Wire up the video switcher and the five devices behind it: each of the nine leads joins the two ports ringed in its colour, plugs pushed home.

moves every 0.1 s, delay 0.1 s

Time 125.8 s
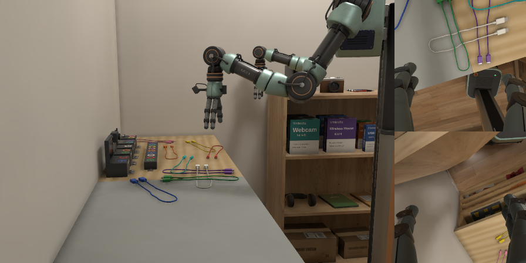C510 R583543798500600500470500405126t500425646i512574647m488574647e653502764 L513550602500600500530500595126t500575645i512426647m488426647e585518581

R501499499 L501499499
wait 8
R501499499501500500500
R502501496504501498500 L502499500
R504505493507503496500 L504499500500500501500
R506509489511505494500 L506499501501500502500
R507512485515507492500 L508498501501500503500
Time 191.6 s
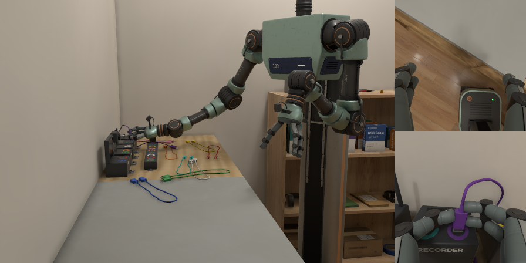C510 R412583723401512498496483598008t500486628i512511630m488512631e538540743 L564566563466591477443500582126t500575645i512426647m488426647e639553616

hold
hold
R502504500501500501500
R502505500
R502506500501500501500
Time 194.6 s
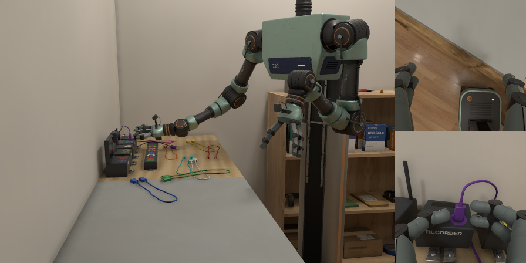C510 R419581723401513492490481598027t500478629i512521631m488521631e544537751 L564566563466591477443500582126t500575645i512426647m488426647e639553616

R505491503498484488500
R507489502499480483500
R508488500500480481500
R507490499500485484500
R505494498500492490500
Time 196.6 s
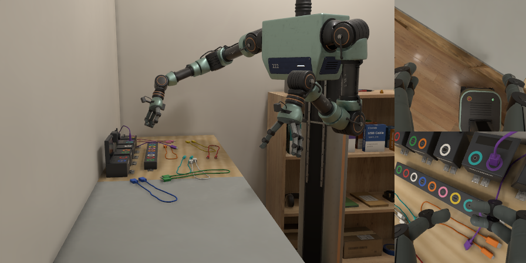C510 R445572725491588454454537581026t500478629i512521631m488521631e523494772 L564566563466591477443500582126t500575645i512426647m488426647e639554616

R545508509515513472500
R544515506518516477500
R543525506522520483500
R539533504523522490500
R532536503520522497500
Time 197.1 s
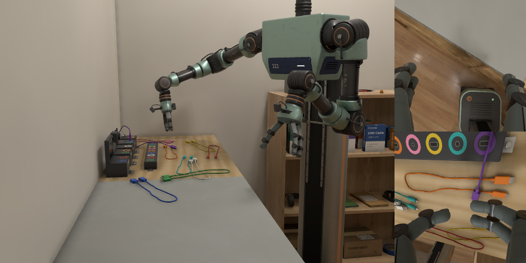C510 R467583730515597484494517598026t500478629i512521631m488521631e526500772 L564566563466591477443500582126t500575645i512426647m488426647e639554616

R523533502515519502500
R515527502511515505500
R509520501507511505500
R505510500503506503500
R503503500501502501500
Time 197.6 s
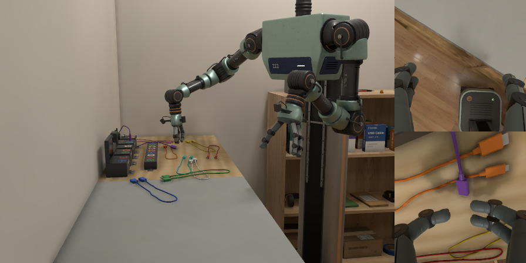C510 R474596731508600498518500598026t500478629i512521631m488521631e532509771 L564566563466591477443500582126t500575645i512426647m488426647e639554616

hold
hold
R499493500501498500500
R496488502501495499500
R491490504501493499500
R487497506500491500500
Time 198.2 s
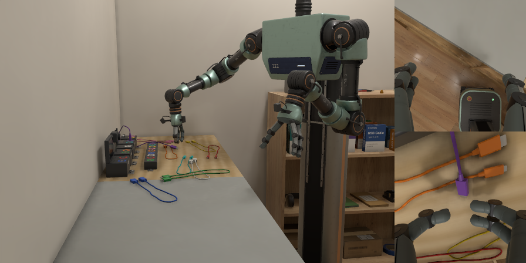C510 R472594731509600500513499599026t500478629i512521631m488521631e531509771 L564566563466591477443500582126t500575645i512426647m488426647e639553616

R490505505499493501500
R495509503499496501500
R500506501
hold
hold
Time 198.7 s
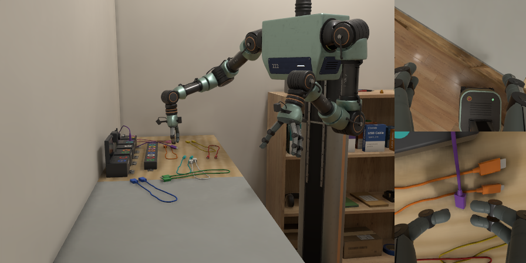C510 R468596733508600499505500600026t500478629i512521631m488521631e531513768 L564566563466591477443500582126t500575645i512426647m488426647e639553616

hold
R498500500501500508500t500499500
R495502499501500516500
R495502498501500520500
R495502498500500518500
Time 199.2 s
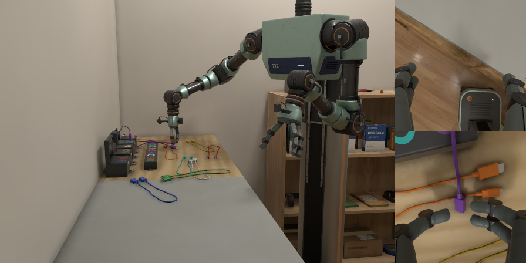C510 R466597733494600501505499600027t500477629i512521631m488521631e533507773 L564566563466591477443500582126t500575645i512426647m488426647e639554616

R497505498500500511500
R499509499500500504500
R501508499
R501503499
R501500496500503500500
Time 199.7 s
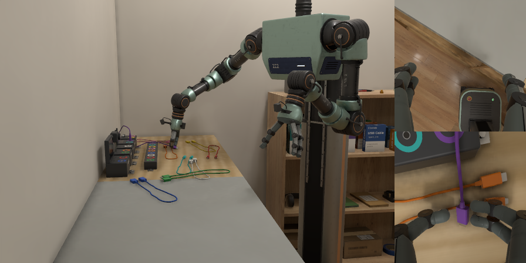C510 R465601732480598501505500600027t500477629i512521631m488521631e535510773 L564566563467591477443500582126t500575645i512426647m488426647e639554616

R501499492500506500500
R501499490500508500500
R501500490500508501500
R500500490500508501500
R500500490500508500500
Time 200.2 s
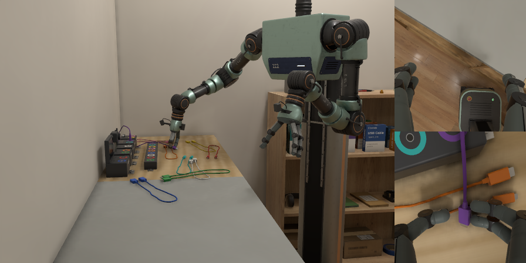C510 R464601728480598503517500599027t500477629i512521631m488521631e537517769 L564566563466591477443500582126t500575645i512426647m488426647e639554616

R501501491500508500500
R501502491500507500500
R501501495
hold
R502499501500499500500
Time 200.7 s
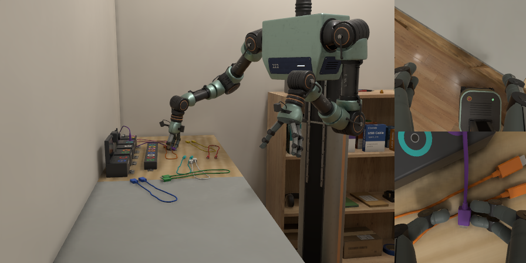C510 R464602725481598505527500596027t500477629i512521631m488521631e538523765 L564566563466591477443500582126t500575645i512426647m488426647e639553616

hold
hold
hold
R501497501500503500500
R501497503500505500500
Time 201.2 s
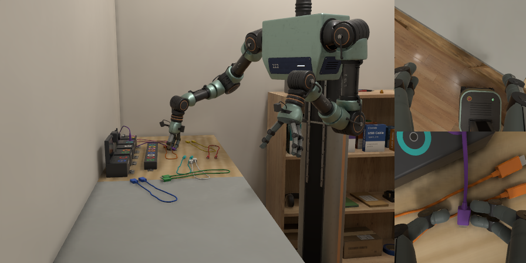C510 R464602725481598505528500596027t500477629i512521631m488521631e538522766 L564566563466591477443500582126t500575645i512426647m488426647e639554616

R501498502500506500500
R501500501500506500500
hold
R501500500
hold
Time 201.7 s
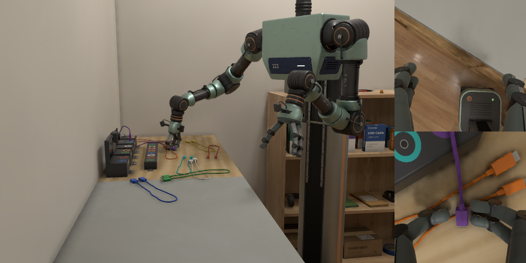C510 R464602726482598507535500594027t500477629i512521631m488521631e538523765 L564566563466591477443500582126t500575645i512426647m488426647e639554616

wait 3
Rt500505500i500495500m500495500
hold
Ri500495500m500495500
Rt500503500i500495500m500495500
Ri500495500m500495500
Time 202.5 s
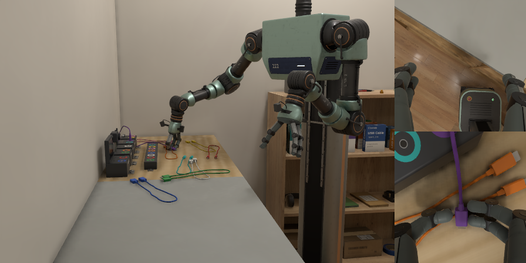C510 R464602726482598507535500594018t500482629i512516631m488517631e538523765 L564566563466591477443500582126t500575645i512426647m488426647e639554616

Rt500503500i500495500m500495500
Rt500498500i500495500m500500499
Rt500500499i500499499m500499499
Rt500503498i500499498m500497498
Rt500505498i500499498
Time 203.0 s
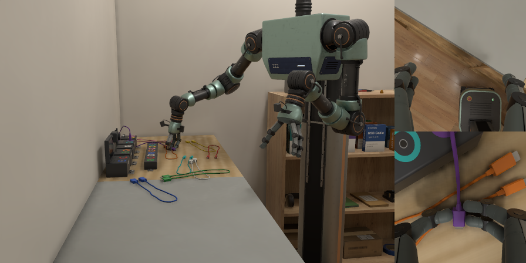C510 R464602726482598507535500594014t500482629i512512631m488514630e538523765 L564566563466591477443500582126t500575645i512426647m488426647e639554616

R501497500t500503499i500499499m500498499
R501494500t500503499i500498499m500497499
R501491500
R501488500i500497499
R501490500t500503499
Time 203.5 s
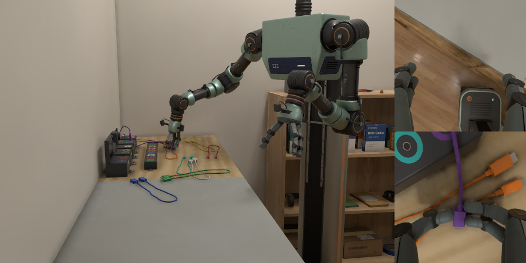C510 R464600726482598507535500594012t500483629i512513630m488513630e537520767 L564566563466591477443500582126t500575645i512426647m488426647e639554616

R501494499m500496499
hold
hold
Rt500504498
R500498501499500502500t500508496i500494498m500493496
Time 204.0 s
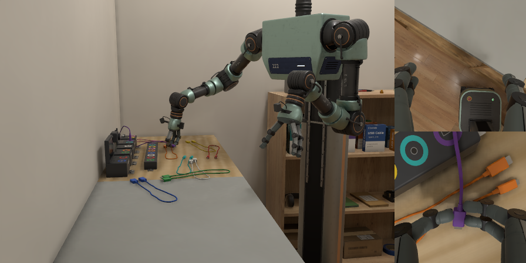C510 R464598726482598507535500594012t500483629i512512630m488512631e536519767 L564566563466591477443500582126t500575645i512426647m488426647e639554616

R496495502498498504500t500514492i500489495m500488493
R493493502496495506500t500518488i500485491m500484489
R490492500493493509500t500519488i500484491m500483490
R491493497490492511500i500484490
R491494492487491512500t500519488m500482490
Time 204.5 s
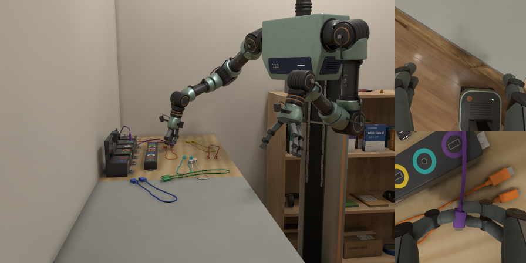C510 R460596726471596497527511596008t500486628i512510630m488512630e534507774 L564566563466591477443500582126t500575645i512426647m488426647e639554616

R492494489484491512500i500484490
R494494488482492513500t500519487m500481489
R496493490482493513500i500483490
R498493492482493514500
R499492496485495513500
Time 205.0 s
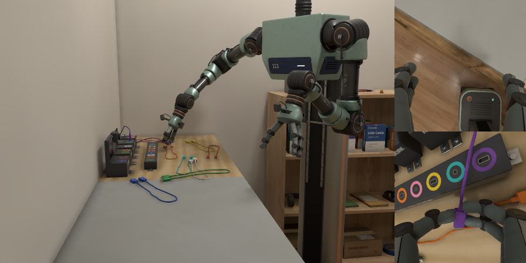C510 R456593720454582466507542590008t500486628i512510630m488512631e532494778 L564566563466591477443500582126t500575645i512426647m488426647e639554616

R500494500490498509500
R502495501494498505500
R505496499495498503500
R506496498496498503500
R503495501496499504500e500497501
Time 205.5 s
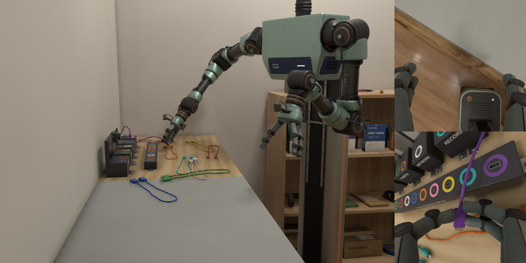C510 R456591719447569451497556583008t500486628i512510630m488512631e533493779 L564566563466591477443500582126t500575645i512426647m488426647e639553616

R501495504497500504500e499496501
R500496503497500504500e500499501
R503495502496500505500
R509492508492499509500
R514486515488498514500
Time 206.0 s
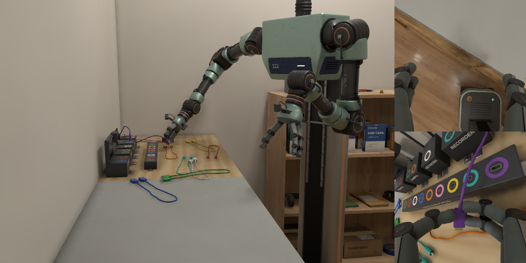C510 R457589720442561446492561579008t500486628i512510630m488512631e533491779 L564566563466591477443500582126t500575645i512426647m488426647e639554616

R518480520487498519500
R517474522490499522500
R507470519497501526500
R494469513505503530500
R483478507513507529500
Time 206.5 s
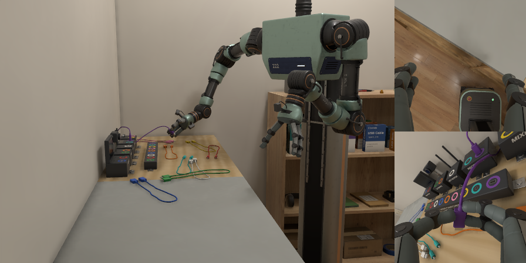C510 R462577730426528439466563570008t500486628i512510630m488512631e538490782 L564566563466591477443500582126t500575645i512426647m488426647e639554616

R477490504518511525500
R476498501521513521500
R476503501522515519500
R476509499522516515500
R477514498521516512500
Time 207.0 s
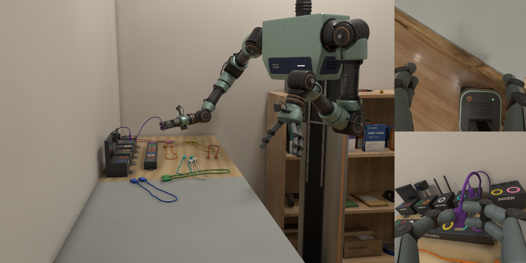C510 R449574733407510463466519592008t500486628i512510630m488512631e552513778 L564566563466591477443500582126t500575645i512426647m488426647e639554616

R481516497518515508500
R485516497515513505500
R490514497512510502500
R493510498508507501500
R497505499504504500500
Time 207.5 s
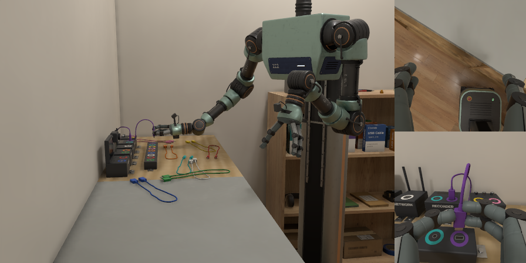C510 R440582732401506488487490599008t500486628i512510630m488512631e556531764 L564566563466591477443500582126t500575645i512426647m488426647e639554616

hold
hold
hold
R501502500500502500500
R501505500501505500500
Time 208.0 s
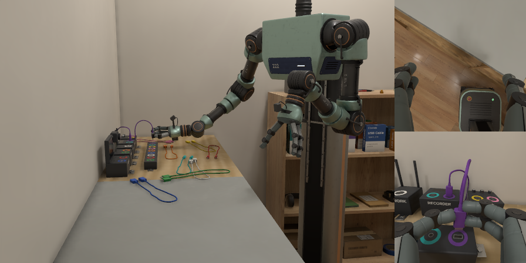C510 R439584732401507491491488599008t500486628i512510630m488512631e556533762 L564566563466591477443500582126t500575645i512426647m488426647e639554616

R501507500501506501500
R502507500501505501500
R502505500500503500500
R501503500
R500502500
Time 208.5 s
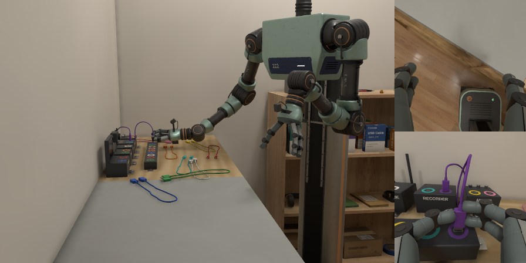C510 R439587732400507499498487599008t500486628i512510630m488512631e557537757 L564566563466591477443500582126t500575645i512426647m488426647e639554616

R499502500
R501502500
R502503500
hold
hold
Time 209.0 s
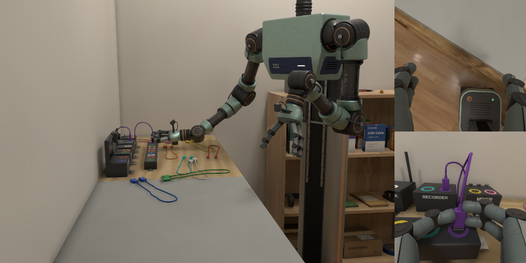C510 R439588732400506499498487599008t500486628i512510630m488512631e557538756 L564566563466591477443500582126t500575645i512426647m488426647e639553616

hold
R501503500
R502505500
R502506500
R502507500
R501508501
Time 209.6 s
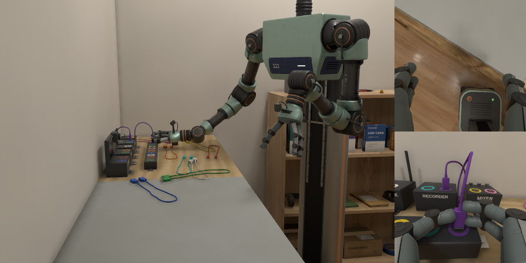C510 R439589732400506499498487599008t500486628i512510630m488512631e557538755 L564566563466591477443500582126t500575645i512426647m488426647e639553616

R501508501
R502507500
R502509501
hold
hold
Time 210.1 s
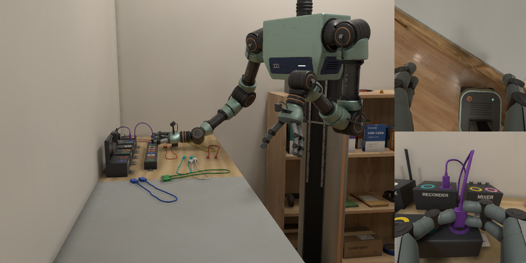C510 R439590732400505499498487599008t500486628i512510630m488512631e556539754 L565566563466591477443500582126t500575645i512426647m488426647e639553616

hold
R502504501
R502499500
R502498500
R502497500
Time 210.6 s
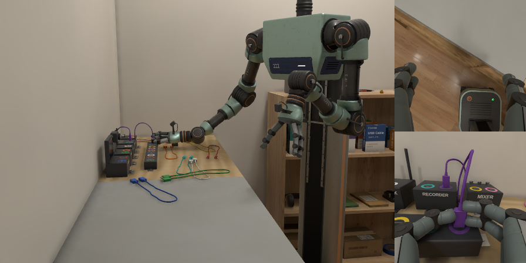C510 R439590732400507499498487599008t500486628i512510630m488512631e557538755 L564566563466591477443500582126t500575645i512426647m488426647e639554616

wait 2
Rt500520487
R502498500t500514491i500489493m500486492
Rt500503498i500500498m500498497
R503498500t500494501i500508500m500506499
R506498500t500493501i500510500m500507499
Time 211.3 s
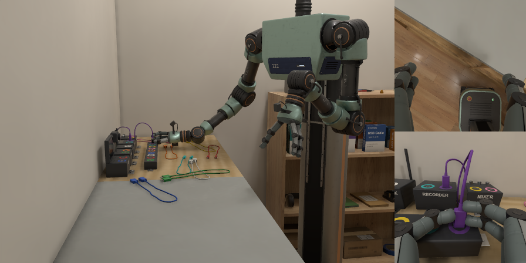C510 R439590732400507499498487599012t500484628i512512630m488514631e557538756 L564566563466591477443500582126t500575645i512426647m488426647e639554616

R511497500t500493502i500509501m500507500
R516494500t500497501i500504500m500504500
R520491500i500501500m500501500
R518488501501498501500t500501500
R515486501501494501500
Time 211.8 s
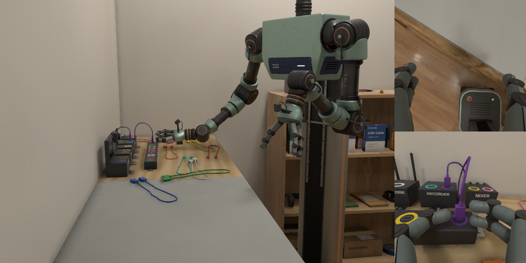C510 R446587732400507498497487599024t500479630i512520630m488520630e562535761 L564566563466591477443500582126t500575645i512426647m488426647e639554616

R516481501502491501500
R520476500503487501500
R525472496505484501500
R529470491506480501500
R532474484507476500500
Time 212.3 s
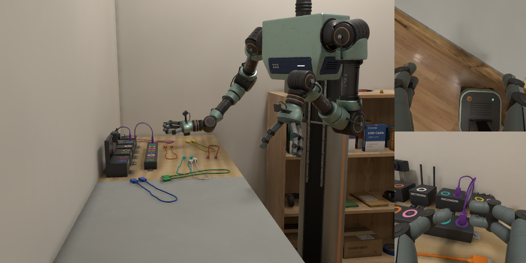C510 R458574730404507473472480594023t500480630i512520630m488520630e559514778 L564566563466591477443500582126t500575645i512426647m488426647e639554616

R532480477508474500500
R530489466509471499500
R526498457511469496500
R519508450514471493500
R511514446516475490500
